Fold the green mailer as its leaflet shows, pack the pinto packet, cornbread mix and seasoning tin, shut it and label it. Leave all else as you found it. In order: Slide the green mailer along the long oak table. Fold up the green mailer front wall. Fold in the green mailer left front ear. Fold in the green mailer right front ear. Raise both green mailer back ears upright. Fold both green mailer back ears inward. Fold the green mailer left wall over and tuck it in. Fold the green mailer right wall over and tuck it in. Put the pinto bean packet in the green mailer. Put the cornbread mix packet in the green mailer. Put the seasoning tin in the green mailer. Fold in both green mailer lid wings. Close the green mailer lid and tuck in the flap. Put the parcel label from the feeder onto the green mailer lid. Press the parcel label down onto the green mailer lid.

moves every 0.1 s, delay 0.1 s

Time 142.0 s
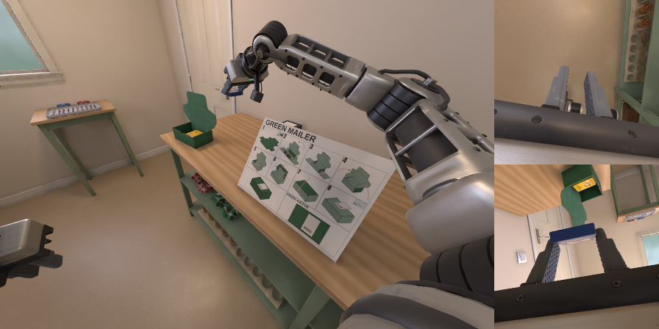C535 R488530397455557569416500445047e571523325 L406584284486595527588500547022e375527209 E471535

hold
B500500505
B500500518
B500500536
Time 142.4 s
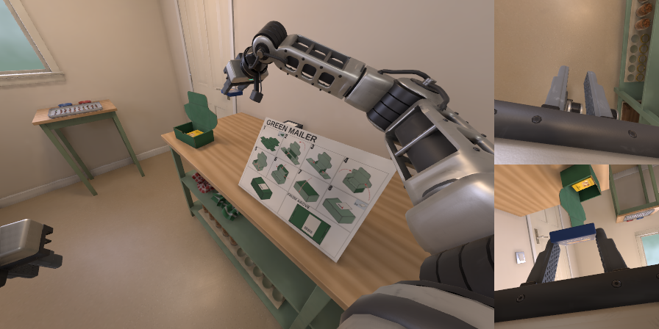C535 R488530397455557569416500445047e571523325 L406584284486595527588500547022e375527208 E471535

R498500500 L499500499 B500500550
B500500558
R499500499 L499500499 B500500557
B500500549
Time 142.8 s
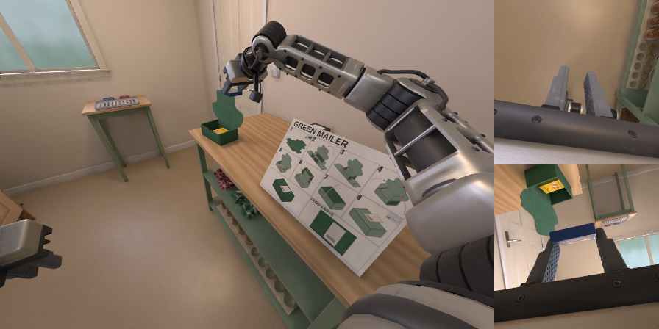C535 R487530397455557569416500445047e571523325 L406584284486595527588500547022e375527208 E471535

R501499500 B500500534
L501500501 B500500516
R503500501 L502500502 B502500503
B506500499
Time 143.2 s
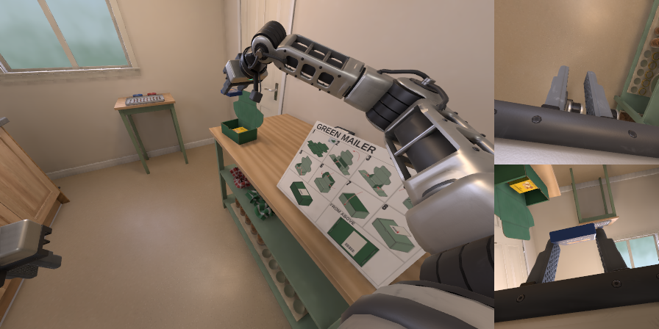C535 R488530397455557569416500445047e571523325 L406584284486595527588500547022e375527208 E471535

B511500499
B516500500
B521500500
L500500500 B526500500
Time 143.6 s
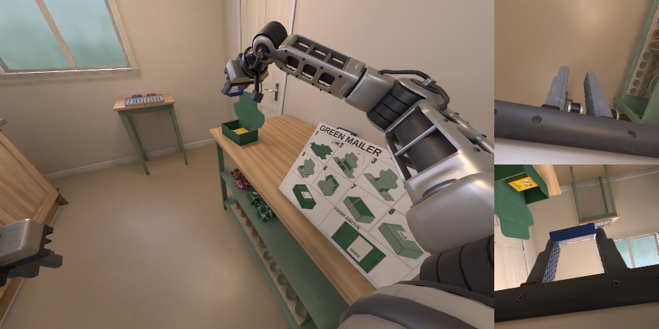C535 R488530397455557569416500445047e572523324 L406584284486595527588500547022e376527207 E471535

B530500500
B535500501
B539500501
B543500500
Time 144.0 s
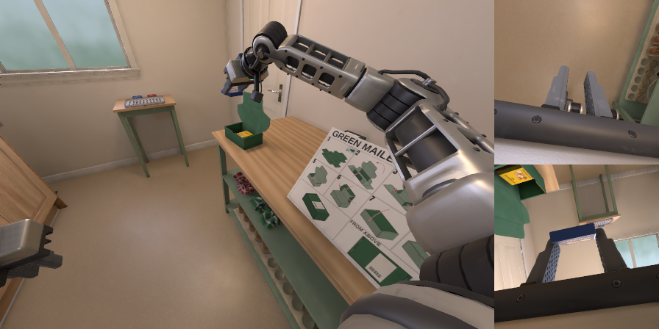C535 R488530397455557569416500445047e571523325 L406584284486595527588500547022e375527209 E471535

B547500500
B550500500
B554500500
B557500500
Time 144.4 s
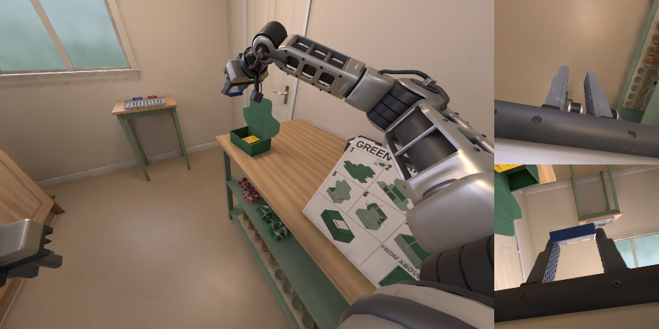C535 R488530397455557569416500445047e571523325 L406583284486595527588500547022e375527209 E471535

B560500501
B563500501
B566500500
B568500500
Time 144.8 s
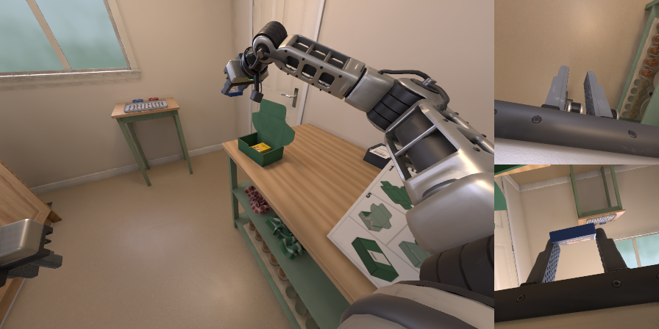C535 R488530397455557569416500445047e571523325 L406584284486595527588500547022e375527209 E471535

B569500500
B570500501
B572500501
B573500500
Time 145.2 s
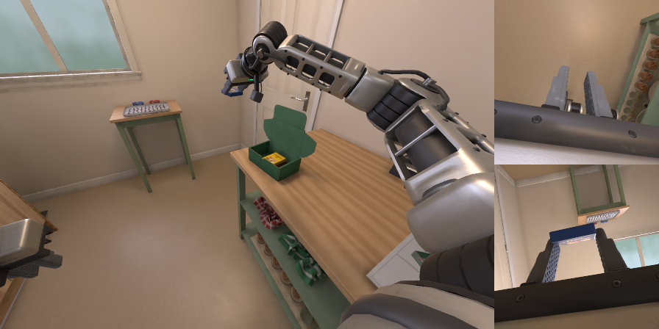C535 R488530397455557569416500445047e571523325 L406584284486595527588500547022e375527209 E471535

B573500500
B573500500
B573500500
B573500500
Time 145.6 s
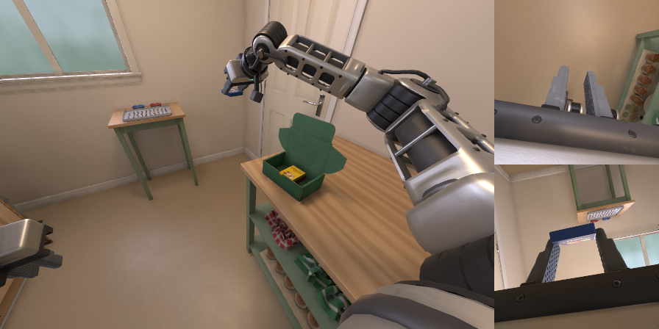C535 R488530397455557569416500445047e571523325 L406584284486595527588500547022e375527209 E471535

B572500501
B570500501
B568500500
B567500500
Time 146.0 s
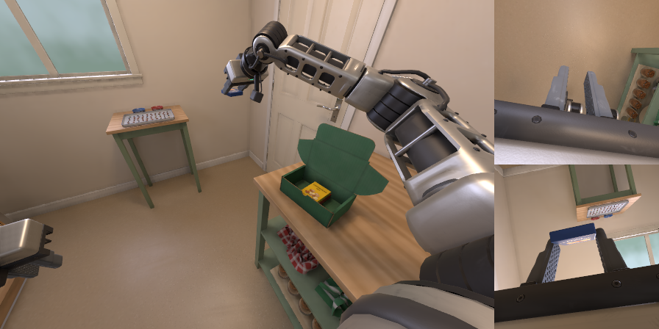C535 R488530397455557569416500445047e573523321 L406584284486595527588500547022e377527205 E471535

B565500500
B563500501
B560500501
B557500500
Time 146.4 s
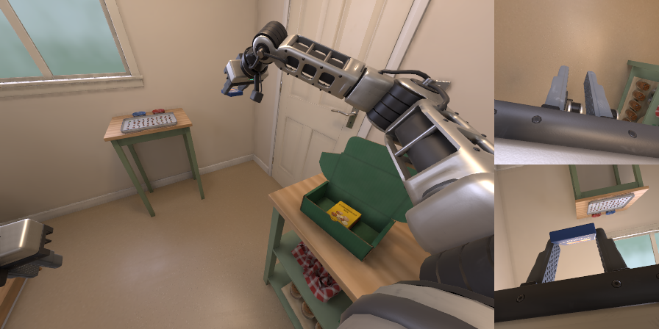C535 R488530397455557569416500445047e571523325 L406584284486595527588500547022e375527208 E471535

B553500500
B550500500
R500499499 B546500500
B542500500
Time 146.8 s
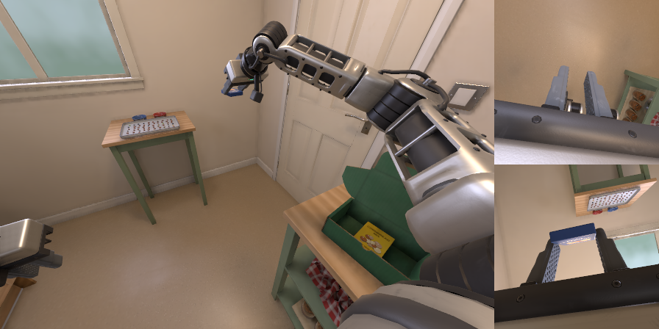C535 R488530397455557569416500445047e571523325 L406584284486595527588500547022e375527208 E471535

B538500500
B534500500
B529500501
B525500501
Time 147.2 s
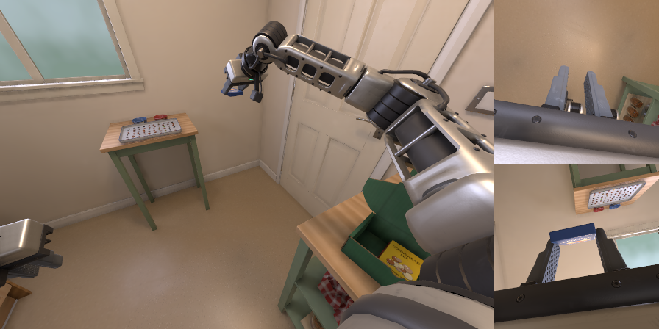C535 R488530397455557569416500445047e572523323 L406584284486595527588500547022e376527207 E471536

B520500500
B515500500
B510500500
B505500500
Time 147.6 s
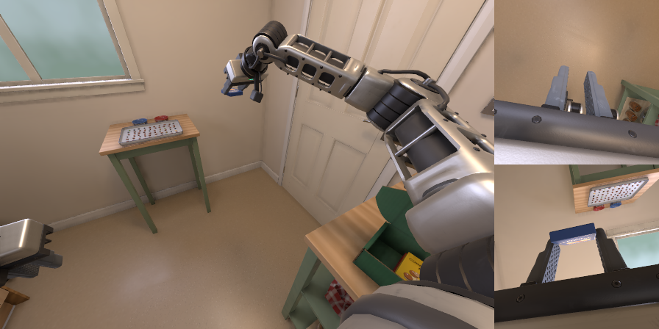C535 R488530397455557569416500445047e571523325 L406584284486595527588500547022e375527208 E471536

B501500498
B500500493
B500500487
B500500480
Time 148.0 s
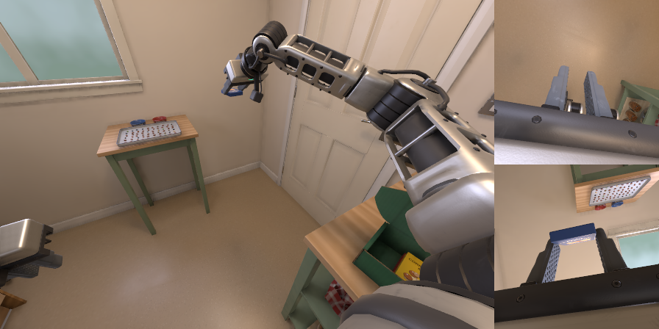C535 R488530397455557569416500445047e571523325 L406584284486595527588500547022e375527209 E471535

R501500501 B500500472
B500500465
R501500500 L501500501 B501500460
R501500500 B501500454
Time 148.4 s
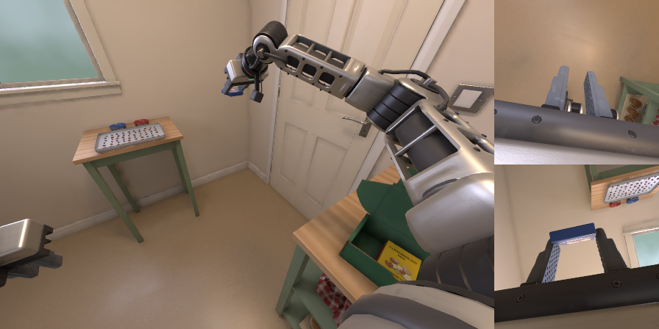C535 R488530397455557569416500445047e571523325 L406584284486595527588500547022e375527209 E471535

B500500448
B500500442
B500500437
B500500433
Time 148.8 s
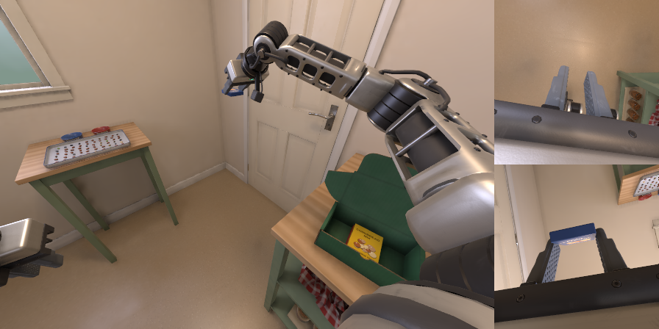C535 R488530397455557569416500445047e569523326 L406584285486595527588500547022e376527205 E471535

R501500500 B500500430
B500500426
R500500500500501500500 B500500423
R500500500 B500500421
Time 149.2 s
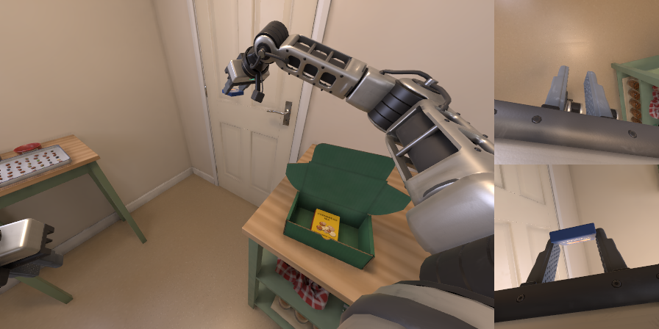C535 R488530397456557569416500446047e568523327 L406584284486595527588500547022e376527205 E471535

L500500501 B500500419
B499500418
B499500418
B500500418
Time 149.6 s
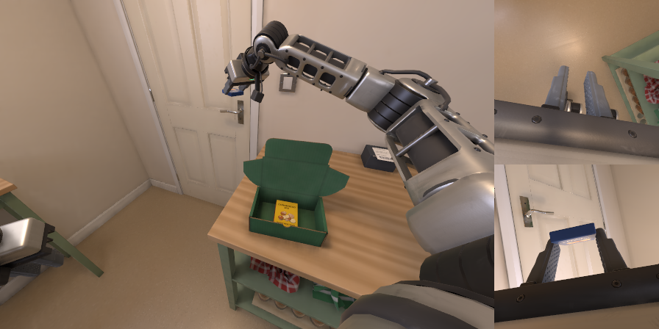C535 R489530397456557569416500446047e568523327 L406584285486595527588500547022e376527205 E471535

B501500419
B500500421
B500500423
B500500425
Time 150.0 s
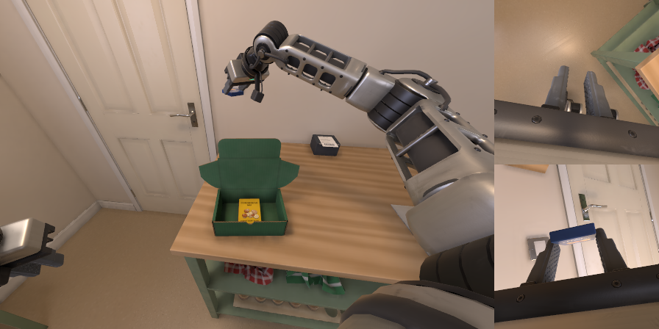C535 R489530397456557569416500446047e571523325 L406584285486595527588500547022e375527209 E471536

B500500428
B500500432
L500499499 B500500436
B500500441
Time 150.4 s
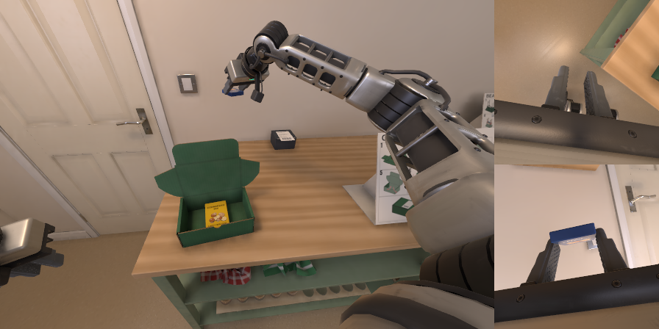C535 R489530397456557569416500446047e569523326 L406583285486595527588500547022e376527206 E471535

R499500500 B500500446
B500500451
B500500457
B500500464
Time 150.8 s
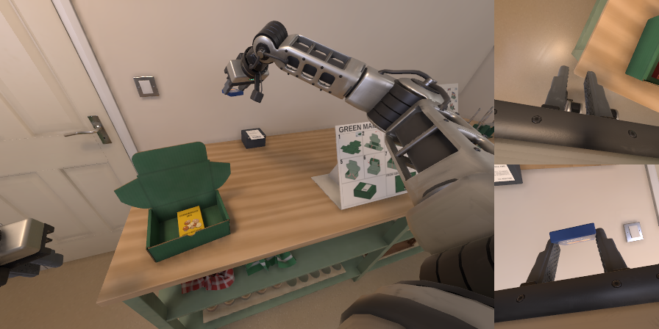C535 R488530397456557569416500446047e571523325 L406583285486595527588500547022e375527209 E471535

R499500499 B500500471
L499501499 B500500477
B500500484
R498500500500499500500 B500500491
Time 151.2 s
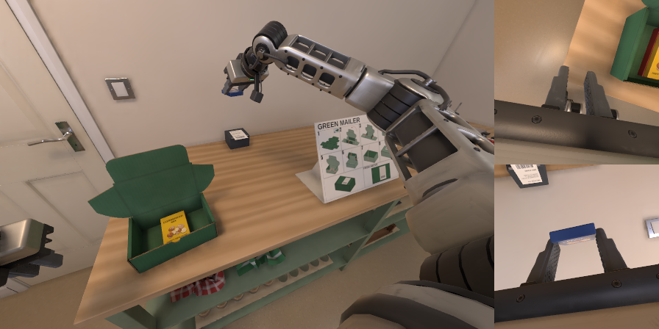C535 R488530397455557569416500446047e571523325 L406584284486595527588500547022e375527208 E471535

L500500499
hold
hold
hold
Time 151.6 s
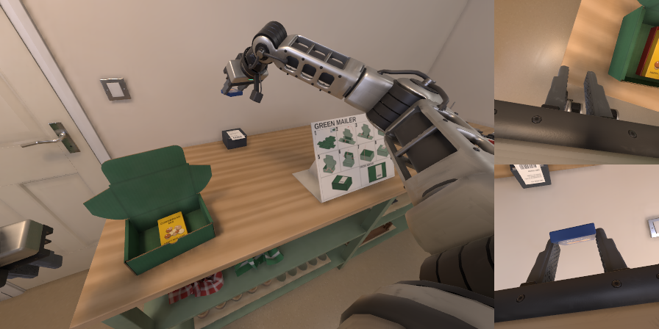C535 R488530397455557569416500445047e571523325 L406584284486595527588500547022e375527208 E471535

R497505492
R492512481
R489519470500501500500
R488524461
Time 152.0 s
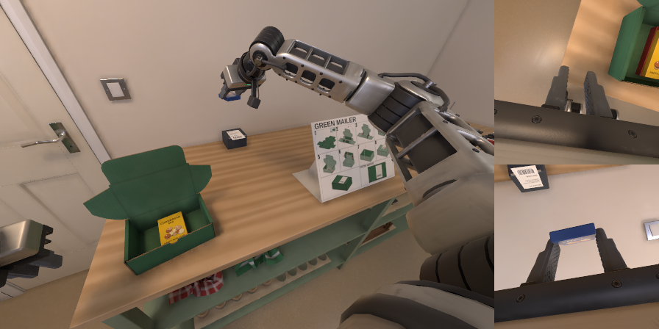C535 R485535389455557569416500446047e573524324 L406584284486595527588500547022e375527208 E471535

R487527455
R487529452499501500500
R488530452
R488529452500501500500
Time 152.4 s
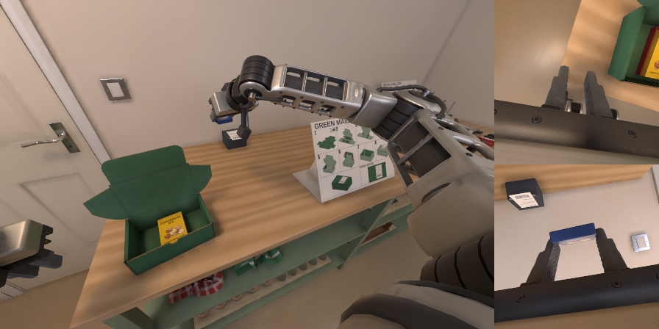C535 R478549366456557570415500447047e574528324 L406584284486595527588500547022e375527208 E471535

R487529452500501500500e487507505
R485531453e480505506
R482532455500501500500
R480532457500502499500
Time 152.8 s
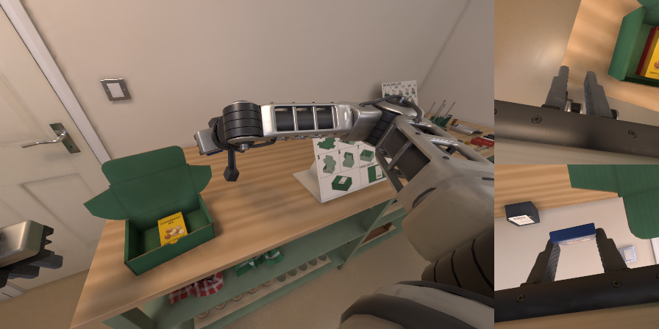C535 R472560348457557570414500448047e565531327 L406583284486595527588500547022e375527208 E471536

R476532459
R473535463499501500500
R470536467
R468536470500501500500e450519496
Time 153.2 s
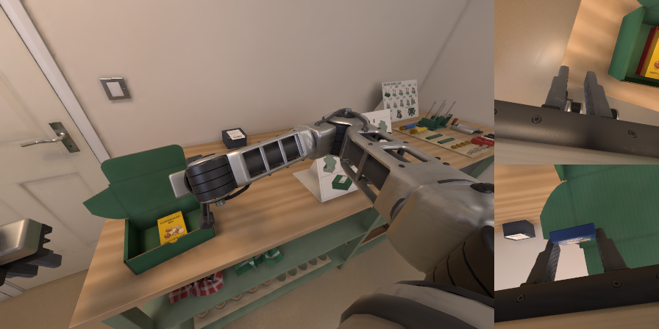C535 R460575331459558571413500450047e545540329 L406583284486595527588500547022e375526208 E471535

R467536474e448507492
R468534478500501500500e452497491
R475527485e461493490
R482518490e474495492
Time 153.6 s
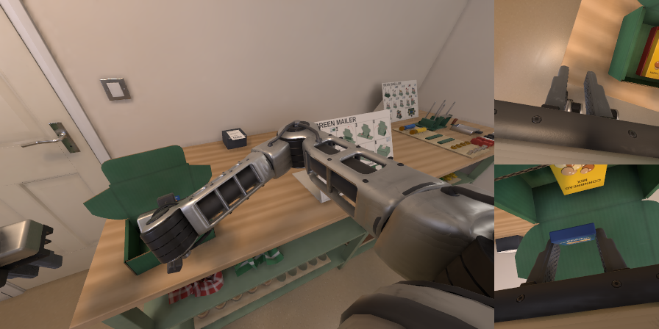C535 R447590322460557572413500451047e524542326 L406584284486595527588500547022e375527209 E471536

R491510495e486497495
hold
hold
hold
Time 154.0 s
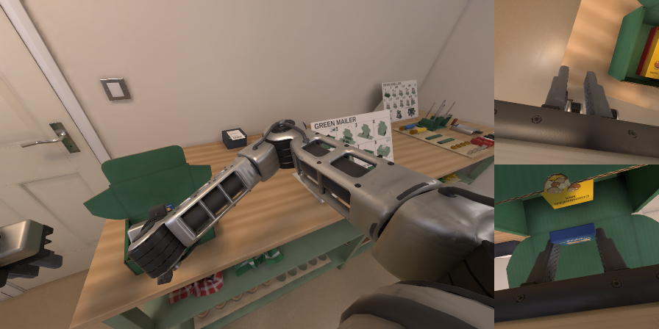C535 R445593321460558571413500451047e521541324 L406584284486595527588500547022e375527208 E471535

hold
R497509507
R495519512
R496526509
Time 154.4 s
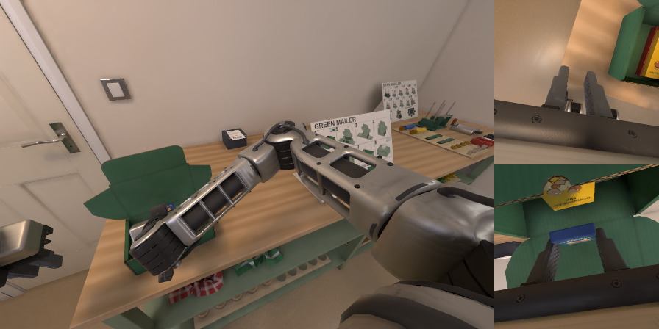C535 R443597323460558571413500451047e521543324 L406584284486595527588500547022e375527208 E471535

R498527502
R500524499e493506496
R500518500e493496498
R500509501e494496498
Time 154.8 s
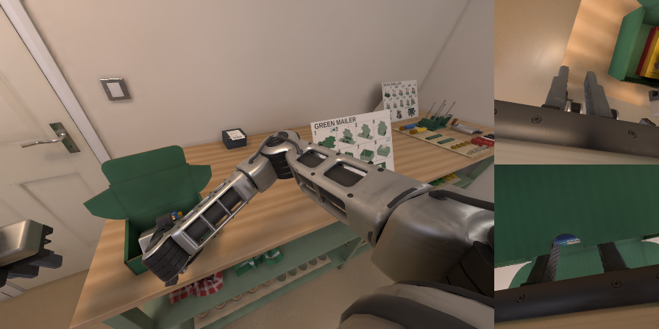C535 R443608324460557571413500451047e519546323 L406584284486595527588500547022e375527208 E471535

R500502500500500500513
hold
hold
hold
